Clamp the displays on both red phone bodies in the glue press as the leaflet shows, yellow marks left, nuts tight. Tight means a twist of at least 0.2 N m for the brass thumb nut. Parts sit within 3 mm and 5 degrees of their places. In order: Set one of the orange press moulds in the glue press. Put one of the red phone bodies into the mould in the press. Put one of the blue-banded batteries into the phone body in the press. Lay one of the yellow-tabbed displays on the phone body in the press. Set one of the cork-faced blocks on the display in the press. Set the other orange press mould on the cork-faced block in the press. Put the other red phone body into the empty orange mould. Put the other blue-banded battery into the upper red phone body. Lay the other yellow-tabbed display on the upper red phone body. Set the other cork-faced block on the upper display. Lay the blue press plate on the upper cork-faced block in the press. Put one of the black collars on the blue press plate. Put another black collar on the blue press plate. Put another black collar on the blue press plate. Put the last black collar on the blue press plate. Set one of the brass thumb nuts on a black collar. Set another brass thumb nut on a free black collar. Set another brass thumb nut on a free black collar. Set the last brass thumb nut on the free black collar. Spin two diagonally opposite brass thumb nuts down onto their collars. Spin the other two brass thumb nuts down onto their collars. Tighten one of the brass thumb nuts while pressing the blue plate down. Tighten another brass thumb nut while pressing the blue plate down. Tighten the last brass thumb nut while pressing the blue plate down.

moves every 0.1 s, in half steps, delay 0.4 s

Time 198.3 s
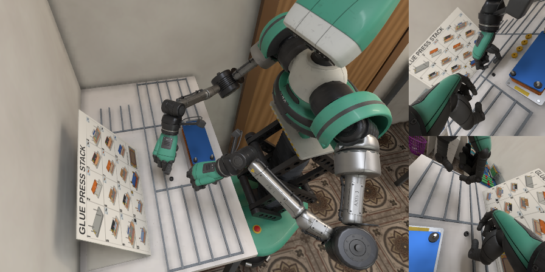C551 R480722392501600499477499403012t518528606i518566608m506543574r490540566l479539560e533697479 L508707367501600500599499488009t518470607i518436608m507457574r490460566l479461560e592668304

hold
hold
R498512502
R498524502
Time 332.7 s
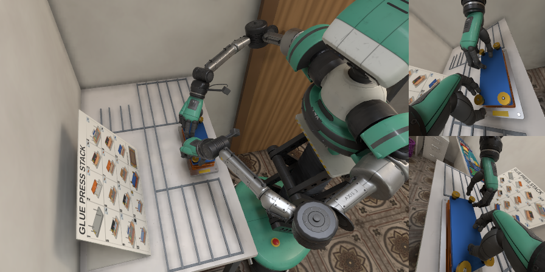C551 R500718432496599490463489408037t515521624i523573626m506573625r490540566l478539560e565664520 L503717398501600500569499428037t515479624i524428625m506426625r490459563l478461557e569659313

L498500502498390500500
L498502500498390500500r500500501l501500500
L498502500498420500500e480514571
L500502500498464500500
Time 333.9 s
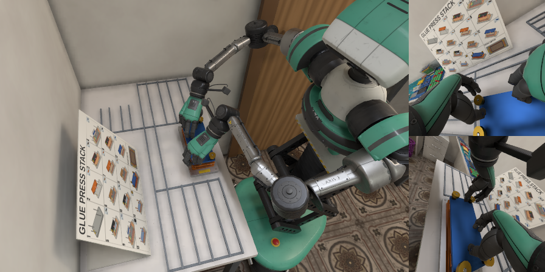C551 R500718432496599490463489408037t515521624i523573626m506573625r490540566l478539560e565664520 L503717398500600500583500555037t515480625i523428625m506427625r490460566l479461559e561666335

hold
hold
L496500499t500498500m500501500
L495500497t500492500i500506501m500507500
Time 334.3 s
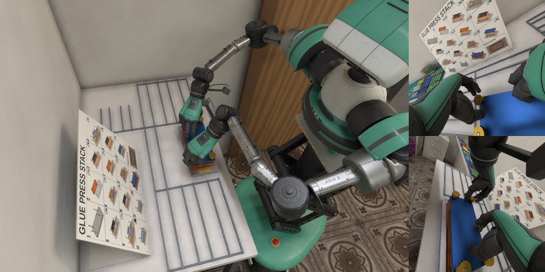C551 R500718432496599490463489408037t515521624i523573626m506573625r490540566l478539560e565664520 L503717398500600500583500555037t515480625i523428625m506427625r490460566l479461559e561666335

Lt500487500i500511501m500512500
Lt500492500i500512500m500512500
Lt500500499i500507499m500506499
Lt501494498m500501499
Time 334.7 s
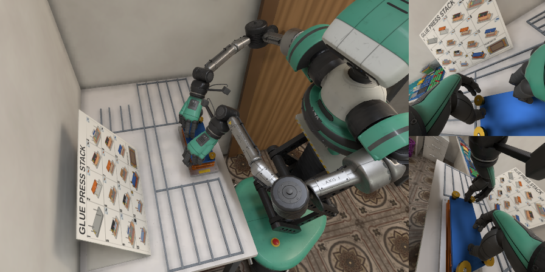C551 R500718432496599490463489408037t515521624i523573626m506573625r490540566l478539560e565664520 L503717398500600500583500555036t515479625i523428625m506427625r490460566l479461559e561666335

Lt502484496i499505498m500503498r500500498l500500499
Lt503473492i498510497m500508496r500500497l500500497
L498500500500506500500t504463485i497516494m499513494
L496500499500530500500t505462483i497517493m499514493r500500497
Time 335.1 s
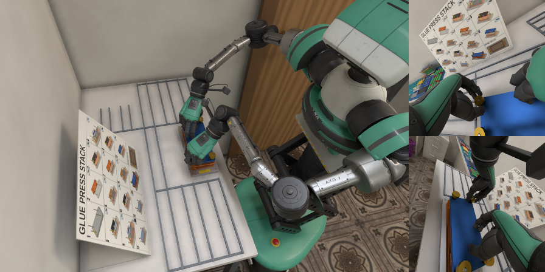C551 R500718432496599490463489408037t515521624i523573626m506573625r490540566l478539560e565664520 L502717398500600500583500555021t514474625i524438626m506439625r490460566l479461559e561666334

L494500499500554500500t506466485r500500497l501499498
L494500499500564500500t507469487m500512494l501499498
L494500501500566500500t505470488i498516494m501509496r500500497l501499498e517482446
L495500503502566500500t501472490i499515495m501506497l500500498
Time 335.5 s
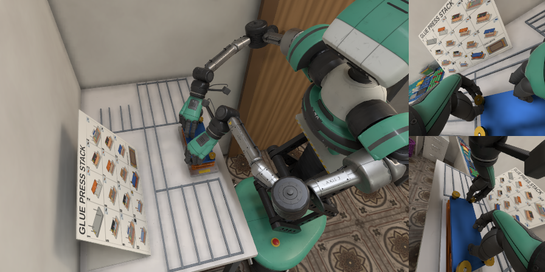C551 R500718432496599490463489408037t515521624i523573626m506573625r490540566l478539560e565664520 L503717398500600500586500551016t513470624i523438625m505440624r490460563l479460557e561666334

L495500503502568500500t498475491i500514496m501504498r500499497l500500498
L497500505502568500500t495477492i500513496m500503499l500500498
Rt501502500 L497500505502564500500t495479493i499512496m500502499r500499498l500499498e512482470
L497500505502548500500t494481494i498512496m500502499r499499498
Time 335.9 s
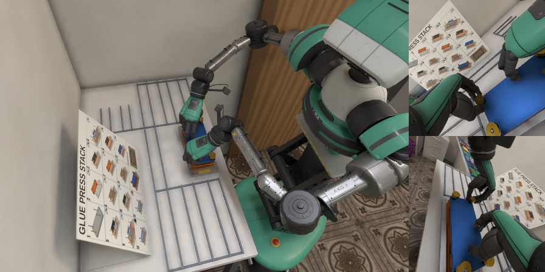C551 R500718432496599490463489408038t515521624i523573626m506573625r490540566l478539560e565664520 L502717397500600499600500509015t519470625i522437626m506443623r490460560l479459554e564664324

L497500504500532500500t494483495i498512496m500502499
Rt501502501 L497500504500524500500r499499499l500499499
L497500504502524500500t493482494r500498499
L497500504502524500500
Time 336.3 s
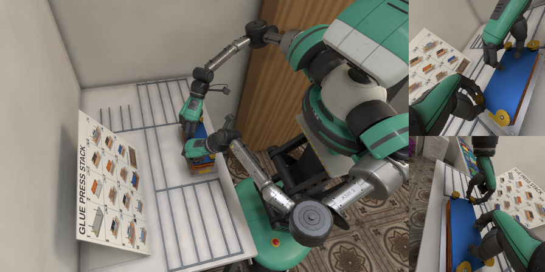C551 R500718432496599490463489408038t515520624i523573626m506573625r490540566l478539560e565664520 L502717397500600500593500464015t519470624i525437626m506442624r490459557l479459552e568661316

Rt501502500 L497500504500524500500
L497500504500524500500
L497500504500522500500
L497500504500522500500t492481494i497512496
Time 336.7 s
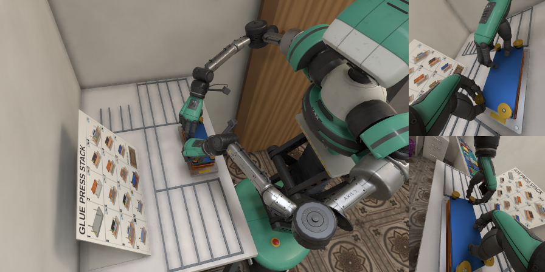C551 R500718432496599490463489408037t515521625i523573626m506573625r490540566l478539560e565664520 L502717398500600500586500448015t518470625i525437626m505442624r490457556l478458551e569660314

L497500504500524500500
L497500504502524498500
L497500504502528498500
L500500502500542500500
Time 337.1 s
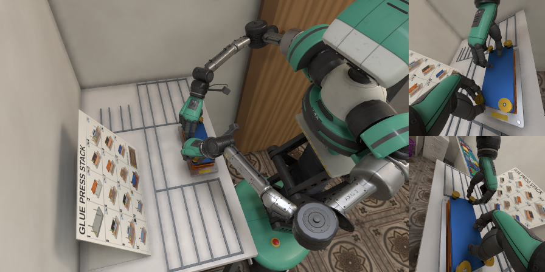C551 R500718432496599490463489408037t515521624i523573626m506573625r490540566l478539560e565664520 L502717398500600500577500436016t518470625i525437626m505442624r490457556l478458551e569659313

L499500504500554500500t493482494
L499500504500546500500
L499500504500532500500
L500500502500526500500
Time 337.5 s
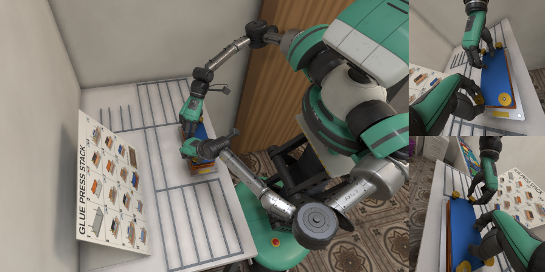C551 R500718432496599490463489408037t515521624i523573626m506573625r490540566l478539560e565664520 L502717398501600500566500425016t517470625i524437626m505441624r490457556l478458551e569659313

L500500502500524500500
L500500502500524498500e491498513
L500500502500528498500
L500500502500542500500
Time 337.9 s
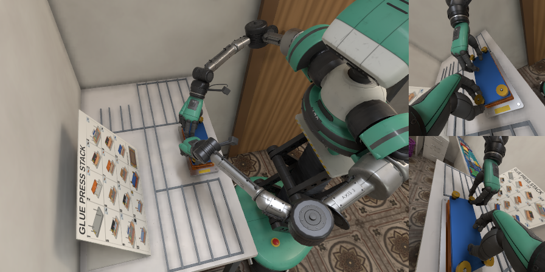C551 R499718432496599490463490408037t515521624i523573626m506573625r490540566l478539560e565664520 L502717398500600500540500408016t516470625i524437626m505441624r490457556l478458551e568660316

L500500502500556500500
L500500502500566500500
L500500502500564500500
L500500502500548500500
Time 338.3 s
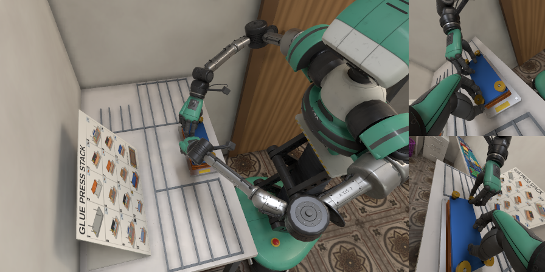C551 R499718432496599490463490408037t515521624i523573626m506573625r490540566l478539560e565664520 L502717398501600500519500402016t515470625i524437626m505440624r490457556l478458551e566661318

L500500500498532500500
Rt500501500 L500500500498524500500
L500500500498524500500
L500500500498524498500
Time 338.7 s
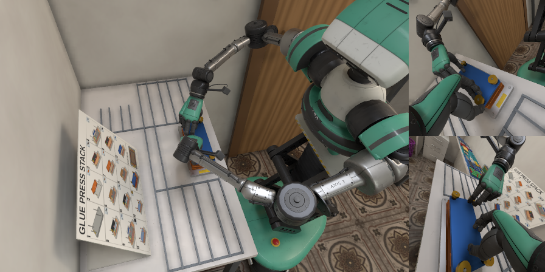C551 R499718432496599490463490408037t516521624i523573626m506573625r490540566l478539560e565664520 L502717398501600501480501402016t515470625i524437626m505440624r490457556l478458551e562662328

L500500500498526500500
L500500500498542500500
L500500500500552500500
L500500500500536500500
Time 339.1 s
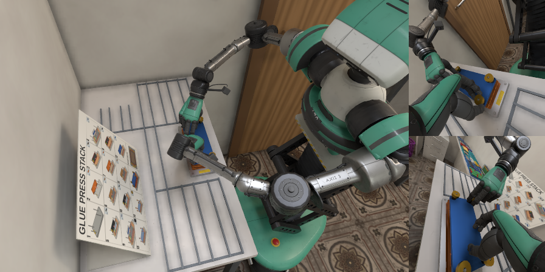C551 R499718432496599490463490408038t516521624i523573626m506573625r490540566l478539560e565664520 L502717399501600501459501409016t515470625i524437626m505440624r490457556l478458551e559661335

Rt500502501 L500500498498514500500
L501500496
Lt504487496m501502499
Lt503491498i499508498
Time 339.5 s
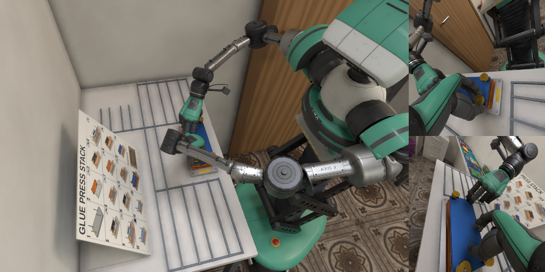C551 R499718432497599490463489408037t516521624i523573626m506573625r490540566l478539560e565664520 L502717399501600501435502424017t515470625i524437626m505440624r490457556l478458551e557660346

Lt501497500i500502500m500501500
L499500494t499500500i500499500m500499500
R502518498t499501500 L500500492498494500500t500501500i500498500m499498500
L497502493498480500500t500501500i499498500m500497500e507498465
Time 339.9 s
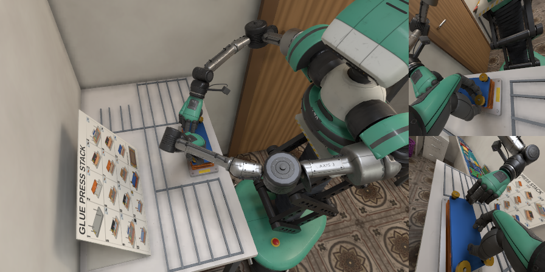C551 R499718432497599490463489408037t516521625i523573626m506573625r490540566l478539560e565664520 L503717399501600501433502426013t507468623i524438626m506442624r490457556l478458551e556659349

L497502493498442500500t500502500i500498500m500498500
L497502493498408500500t502506500i500494500m500494500r500501502l500501501
L500502492500390500500t505509500i500491499m501489501r500502504l500502503
L499502496500390500500t506508500i500493499m501488500r500504505l501502506e546500391
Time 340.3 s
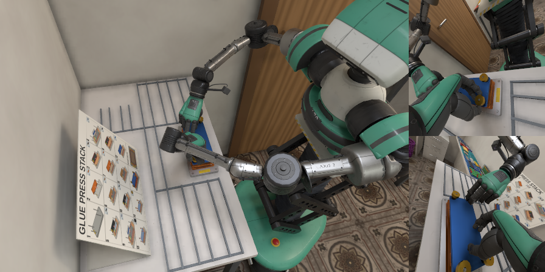C551 R499718432497599490463489408037t516521625i523573626m506573625r490540566l478539560e565664520 L503717399501600501435501424017t507470624i524436626m505440624r490457556l478458551e556659348

Rt500501500 L498500498502398500500t505505501m501493501r500502506l500501504
L498500500502406500500t503502500r500500504
L500502500502410500500t502500500r500499503l500500502
L500502500502414500500m500501500r500500502
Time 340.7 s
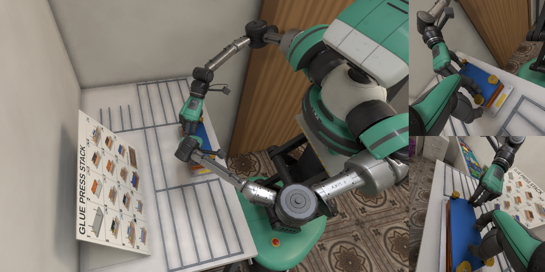C551 R500718432496599490463489408037t515521625i523573626m506573625r490540566l478539560e565664520 L502717398501600499484499401028t509475624i524431626m505434624r490458557l478459552e562662328

L500502500500414500500t501500500r500500502
L498500502500408500500r500500502l500500501
L498500502500402500500l500500501
L496500501500396500500
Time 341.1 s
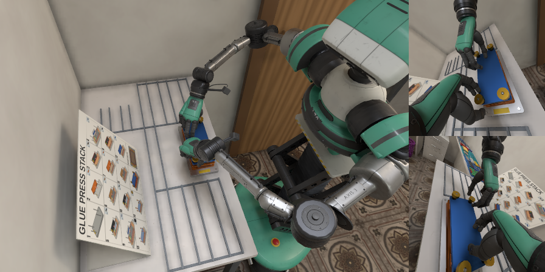C551 R500718432496599490463489408037t515521624i523573626m506573625r490540566l478539560e565664520 L502717398501600499552499415038t514479624i524427625m506426625r490459563l478460556e568658314

L496502501500392500500
L496500501500388500500l501501501e468524581
L498502500498390500500
L500502500496424499500
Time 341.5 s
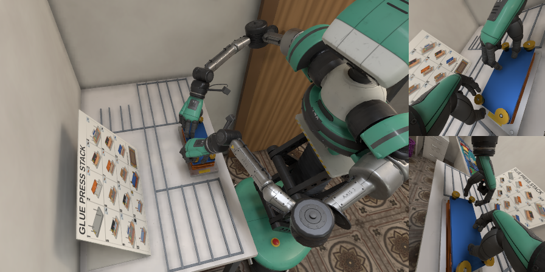C551 R500718432496599490463489408037t515521624i523573626m506573625r490540566l478539560e565664520 L503717398501600500597499474037t515479624i524427625m506427625r490459566l478460558e568659315

L500502500
L498502498498492498500
hold
Rt501500500
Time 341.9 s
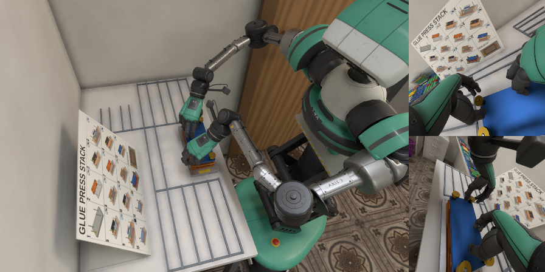C551 R500718432496599490463489408037t515521624i523573626m506573625r490540566l478539560e565664520 L502717398499600501591500542037t515479624i524427625m506427625r490459566l479461559e562665330

Rt501500500
Lt500495500i500504500m500505500
Lt500490500i500510500m500511500
Lt500488500i500511500m500512500
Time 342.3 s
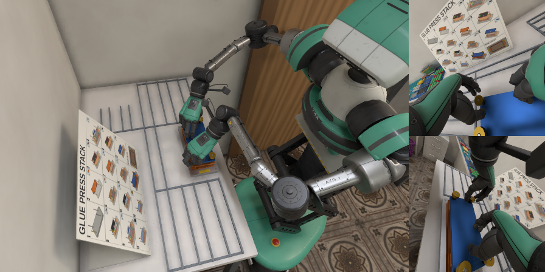C551 R500718432496599490463489408037t515521624i523573626m506573625r490540566l478539560e565664520 L503717398500600500583500555037t515479624i524427625m506427625r490459566l479461559e561666334

Lt500497500i500503500m500501500
R500518498t500501501 L496502499t501488497i499503499m500504498r500500498l500500499
Lt503475490i498509496m499509494r500500497l500500497
Lt505465484i497515494m499516492l501500497
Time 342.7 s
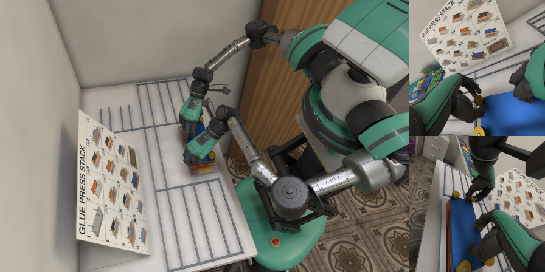C551 R499718432496599490463489408037t515521624i523573626m506573625r490540566l478539560e565664520 L503717398500600500584500555025t515473624i524433625m506434625r490459566l479461559e561666334

L495500497500508500500r500500497
L495500497500532500500t505466485i498516495m500515494r500500497l501499498
L494500499500554500500l500500498e512484451
L494500499500564500500i498517494r500500497l500500498
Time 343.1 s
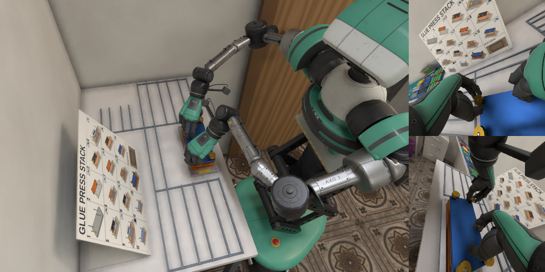C551 R500718432496599490463489408037t515521624i523573626m506573625r490540566l478539560e565664520 L503717398500600500584500555017t514469624i523437624m506438624r490460564l479461557e561666335

L494500501500566500500t501466484m499512495l500500498
R500520500 L493500503502568500500t498468485i498516494m499509495r500499497l500499498
L495500505502562500500t495469486m499507496l500499498e516484458
L495498503502546500500t493470487m500506497r500499498
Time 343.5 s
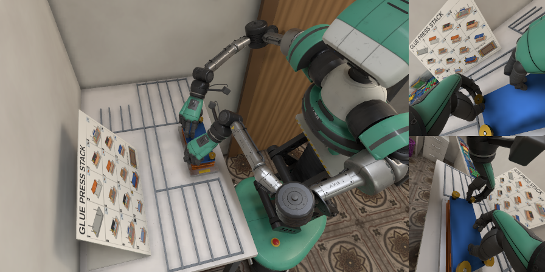C551 R500718432496599490463489408038t515520624i523573626m506573625r490540566l478539560e565664520 L503717397500600499595500531016t518469624i523436625m507441623r490460561l479461555e562664329

Rt501502500 L495498505500532500500t491471487l500499499
L496502501500498500500t490471487r499499498l500499499
hold
hold
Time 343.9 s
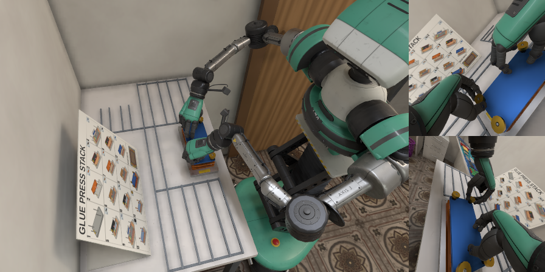C551 R500718432496599490463489408038t515520625i523573626m506573625r490540566l478539560e565664520 L503717397501600500600499492013t523468623i523436625m505443623r490459558l479460553e566662319

Lt490471487r500499499
hold
Lt489472487
L495500503500510500500
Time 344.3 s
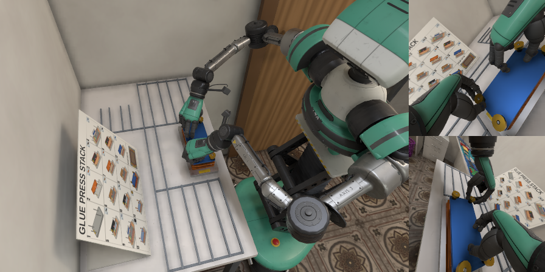C551 R500718432496599490463489408037t515521624i523573626m506573625r490540566l478539560e565664520 L503717397501600500599499486014t522467623i524436625m505442623r490458556l478459551e567661318

L493498505500520500500t488472487
L493498507500522500500
hold
Rt501502501
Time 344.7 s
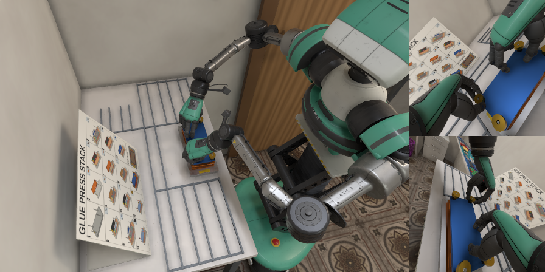C551 R500718432496599490463489408037t515521624i523573626m506573625r490540566l478539560e565664520 L503717397501600500599499486014t520468623i524436625m505442623r490457556l478459551e567661318

Lt496470487m501510496
hold
L493498503502506500500
L495498503502518500500
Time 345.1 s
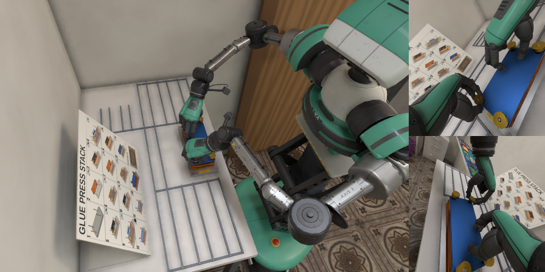C551 R500718432496599490463490408038t515521624i523573626m506573625r490540566l478539560e565664520 L503717398501600499597499476015t514469623i524437625m505440624r490457556l478459551e567661317

L495498503500522500500i498514495m500509496
R502518500t500502500 L495498503500514500500
hold
Lt497471487i497513495
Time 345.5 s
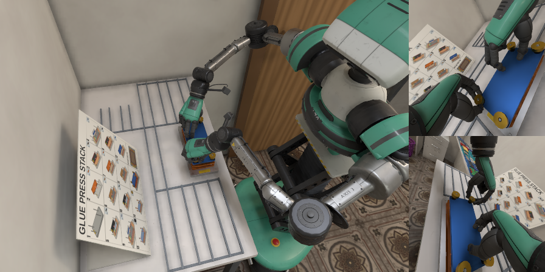C551 R499718432496599490463490408037t515521625i523573626m506573625r490540566l478539560e565664520 L502717398501600500596499473015t513469624i524437625m506440624r490457556l478459551e567661317

R500518498
L495498503500510500500t497472488
Rt501502499 L495498503500524500500
Rt501502499 L495498503502528500500e502486492
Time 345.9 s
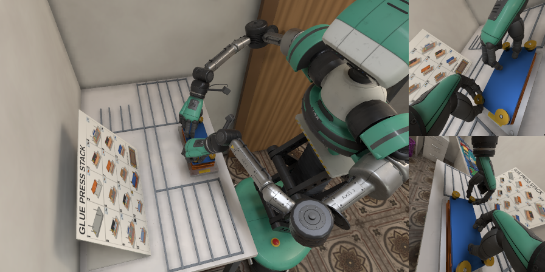C551 R500718432496599490463490408037t515521625i523573626m506573625r490540566l478539560e565664520 L502717398501600500594499466015t513469624i525437624m506440624r490457556l478459551e568660315

L495498503502518500500
Rt501502500
Lt497471487i497514495
R500518500
